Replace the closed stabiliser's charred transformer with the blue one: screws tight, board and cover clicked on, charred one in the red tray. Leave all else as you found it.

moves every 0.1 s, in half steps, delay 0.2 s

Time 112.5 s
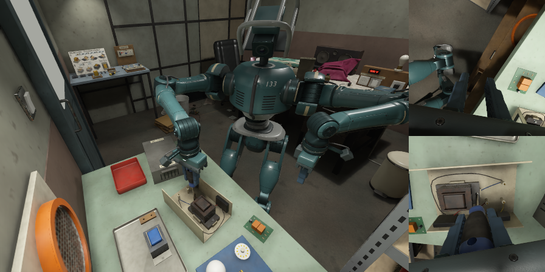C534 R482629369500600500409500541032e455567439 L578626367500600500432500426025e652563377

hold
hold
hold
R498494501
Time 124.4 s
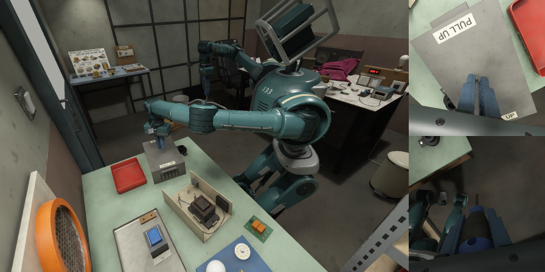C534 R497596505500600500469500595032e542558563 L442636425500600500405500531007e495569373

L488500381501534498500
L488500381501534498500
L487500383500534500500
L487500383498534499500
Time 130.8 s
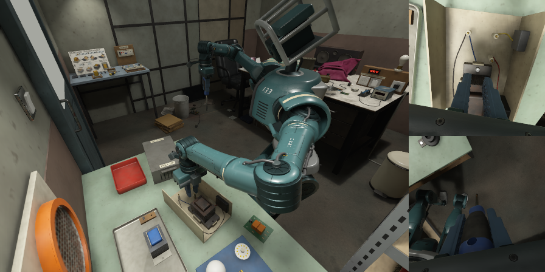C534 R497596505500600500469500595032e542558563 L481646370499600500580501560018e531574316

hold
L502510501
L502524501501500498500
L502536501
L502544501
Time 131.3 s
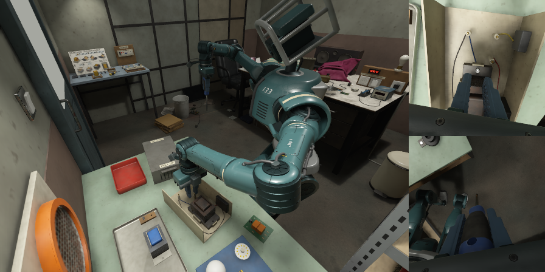C534 R497596505500600500469500595032e542558563 L481647370500600500580500560018e531575316

L502546499
L502540499
L500530500
L499518502
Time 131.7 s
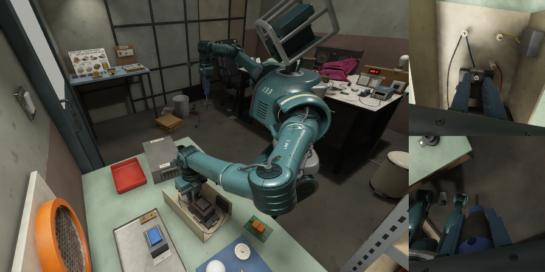C534 R497596505500600500469500595032e542558563 L482657370500600500580500560018e529578317

L500508500
hold
hold
L500500500500500500482
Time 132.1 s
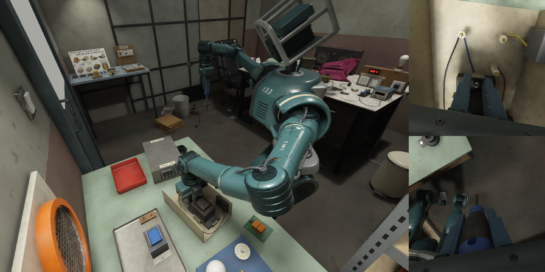C534 R497596505500600500469500595032e542558563 L482660370500600500580500560018e529579317

hold
hold
hold
hold
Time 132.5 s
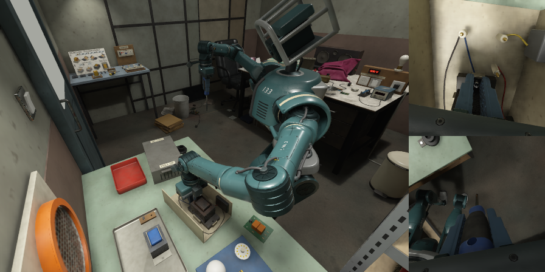C534 R497596505500600500469500595032e542558563 L482660370500600500580500560008e529579317

hold
L500500500500492500500
L500500500500478500500e498496499
L498500499500466500500
L498500499500462500500
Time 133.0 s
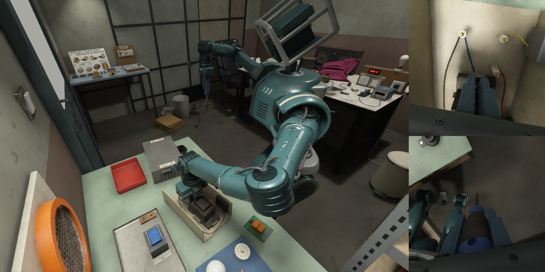C534 R497596505500600500469500595032e542558563 L482660370500600500577500564007e528579317

L501500498500464500500
L501498498500470500500
L500496500500480500500
L500492500500490500500
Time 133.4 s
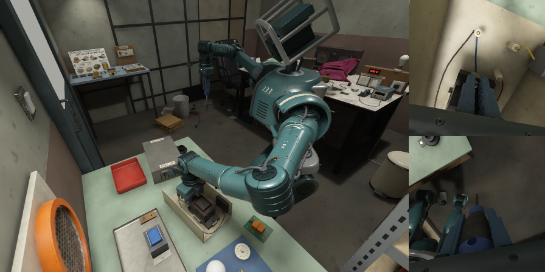C534 R497596505500600500469500595032e542558563 L481660370500600501557499582007e529579317

L500490500
L500488500
L498488499
L498492499
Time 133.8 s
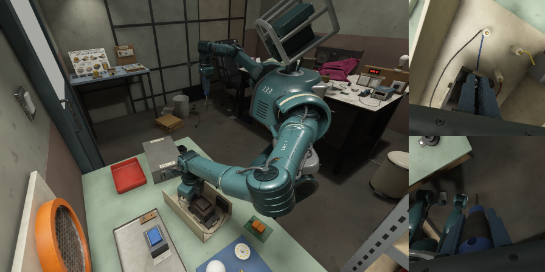C534 R497596505500600500469500595032e542558563 L481658370500600501552499586007e529579317

L500496500
hold
hold
L500484500
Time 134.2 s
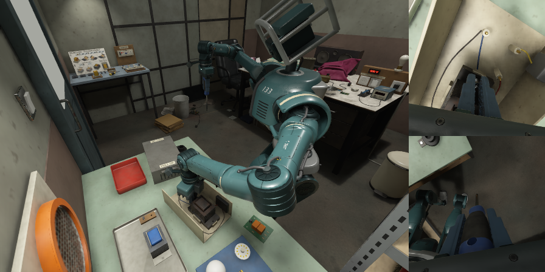C534 R497596505500600500469500595032e542558563 L481657370500600501552499586007e529578317

L500464500
L498434501e507474498
L492416498498496499500e507468498
L471420492498478499500e494472507
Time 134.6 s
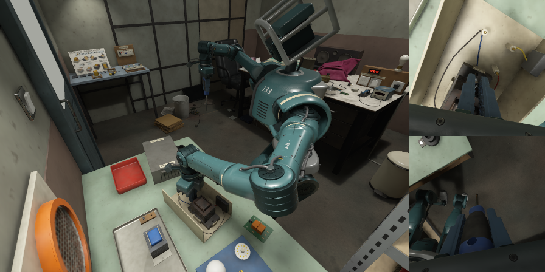C534 R497596505500600500469500595032e542558563 L481649370500600501552499585007e531576316

L444442485500456500500
L412470479500432500500
L393492474498416499500
L383500472498410501500
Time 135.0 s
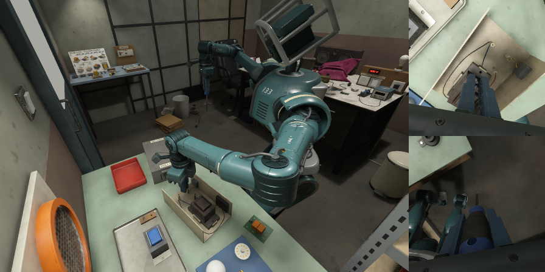C534 R497596505500600500469500595032e542558563 L470636367500600500523499597007e527571319

L386504470498410501500
L401520474498422501500
L421538479498438501500e451514553
L454554488497464503500
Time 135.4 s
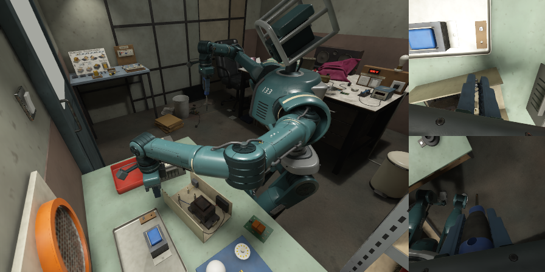C534 R497596505500600500469500595032e542558563 L446637362501600500461500592007e514572330

L483562494
L499554498499498502500
L500534500
L500518500
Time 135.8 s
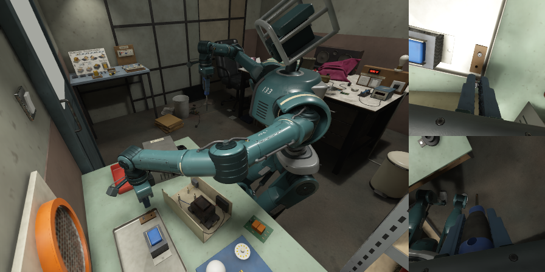C534 R497596505500600500469500595032e542558563 L440648360500600500446500584007e509577335

hold
hold
hold
L502510499
L501522498
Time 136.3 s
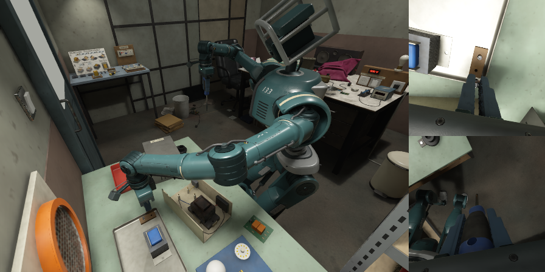C534 R497596505500600500469500595032e542558563 L440651360500600500446500584007e509578336

L501530498
L500528500
L500524500
L500518500
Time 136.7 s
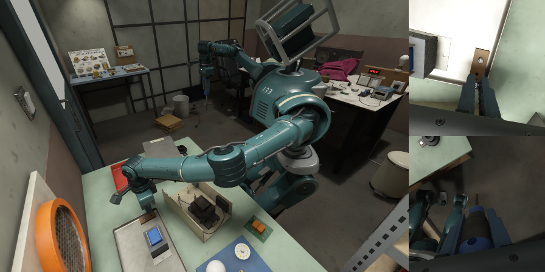C534 R497596505500600500469500595032e542558563 L440656360500600500446500584007e509580336

L500510500
hold
hold
hold
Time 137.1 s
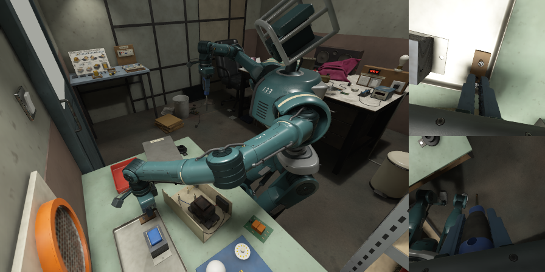C534 R497596505500600500469500595032e542558563 L440659360500600500446500584007e508582337

L498500499
hold
L500504500
L500508500
L500510500
L500510500
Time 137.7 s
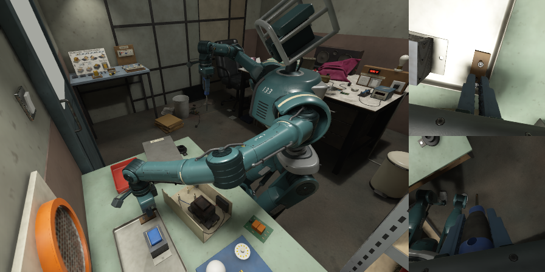C534 R497596505500600500469500595032e542558563 L440659360500600500446500584007e508582337

L500510500
L500510500
hold
L500500500
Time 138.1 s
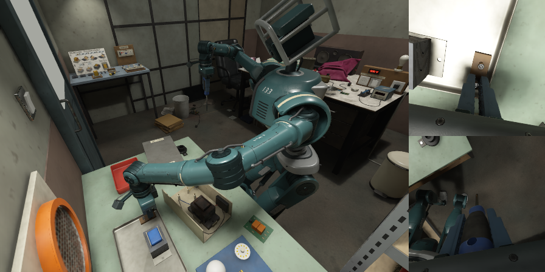C534 R497596505500600500469500595032e542558563 L440661360500600500446500584007e508583337

hold
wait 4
L500500500500500500511
hold
hold
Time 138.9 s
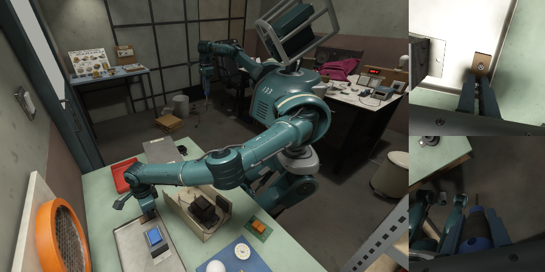C534 R497596505500600500469500595032e542558563 L440662360500600500446500584008e508583337

hold
hold
L500492500
L500478500
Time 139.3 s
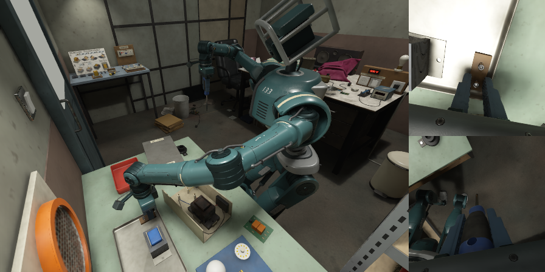C534 R497596505500600500469500595032e542558563 L440662360500600500446500584018e508583337

L498450499
L500422500
L504404501
L510400501500500500516
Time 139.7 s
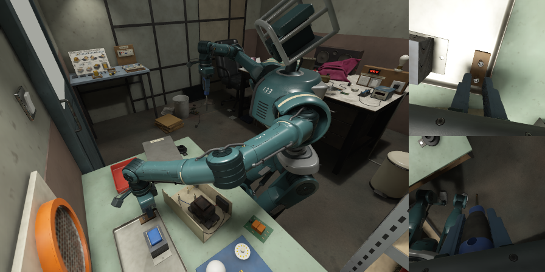C534 R497596505500600500469500595032e542558563 L440654360500600500446500584018e509579336

L531426502500498500500
L558464501502492499528
L579490500502490499500
L582500501500490500524
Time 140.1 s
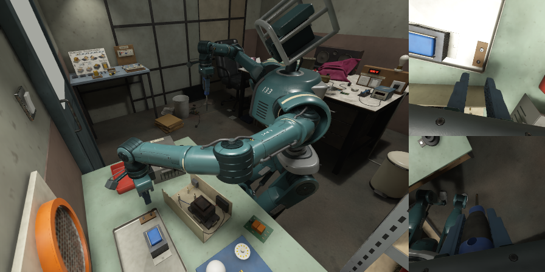C534 R497596505500600500469500595032e542558563 L445636360500600500445500584033e515572329

L584502503500492500500
L584500503501492498520e554496460
L584500501501490498500e555498463
L584500501500490500519e557504465
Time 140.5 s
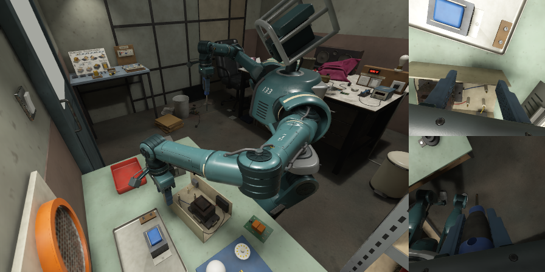C534 R497596505500600500469500595032e542558563 L463636360499600500440500580066e528571318

L584500501500490500500
L584500503501490498511
L570506502501492498500
L549516500
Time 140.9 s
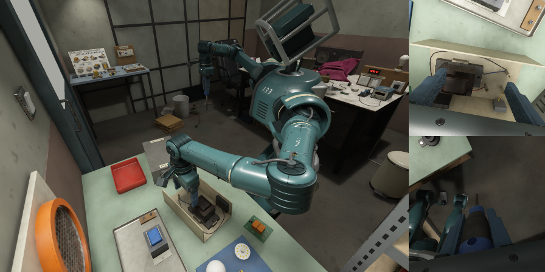C534 R497596505500600500469500595032e542558563 L481636360499600500434500575094e540573311

L529524501501498498500
L512526501
L504518499
L500508500
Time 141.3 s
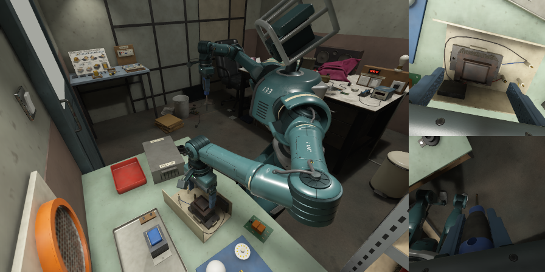C534 R497596505500600500469500595032e542558563 L491639361500600500431500573096e545575309

L500502500
hold
hold
L500506500
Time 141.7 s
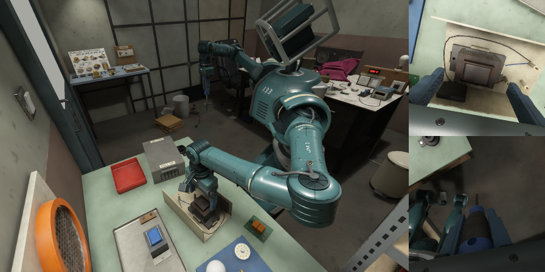C534 R497596505500600500469500595032e542558563 L491641360500600500431500573096e545575309

L499516502499500502497
L499530502
L500542500500498500500
L500548500
L500548500500500500497
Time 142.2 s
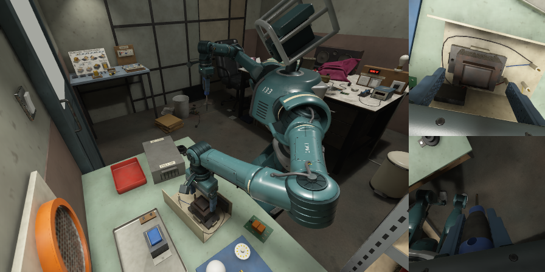C534 R497596505500600500469500595032e542558563 L491646361500600500431500573093e544577309

L501538498
L501526498
L500514500
hold
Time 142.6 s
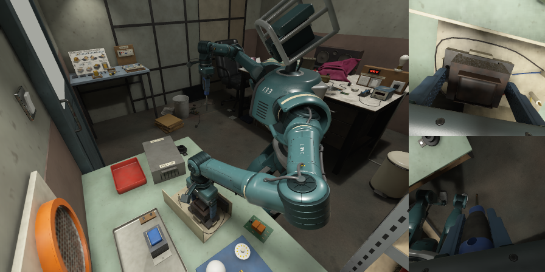C534 R497596505500600500469500595032e542558563 L491655361500600500431500572090e542578310

hold
L500498500500500500460
L500498500500500500460
L500500500500500500460
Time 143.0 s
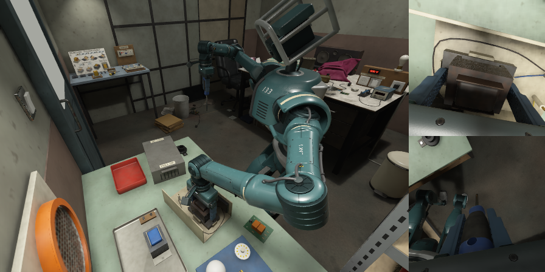C534 R497596505500600500469500595032e542558563 L491656361500600500431500572090e542579310

L500500500500500500460
L500500500500500500490
L499500502500500500490
L499500502500500500490
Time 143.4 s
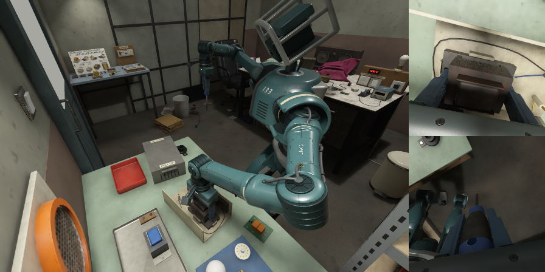C534 R497596505500600500469500595032e542558563 L491656361500600500431500572076e542579310

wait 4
L500492500
L499478502e507490498
L499448502e509480498
L498420501499500502500
L498404501
L498412501
